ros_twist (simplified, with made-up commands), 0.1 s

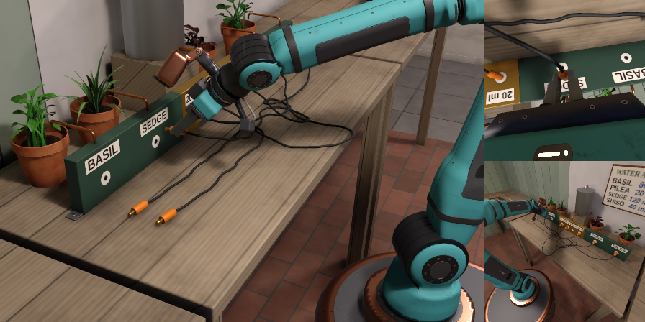R 570 230 92, 69 12 -71, -16 99 0, 14. Camera -23 1138 627, 39 -78 -49, -89 -45 1

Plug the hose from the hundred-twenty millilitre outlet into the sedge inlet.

twist: {linear: {x: 0.003, y: 0.005, z: 0.003}, angular: {x: 0.02, y: -0.02, z: -0.25}}
gripper: {position: 0.000}
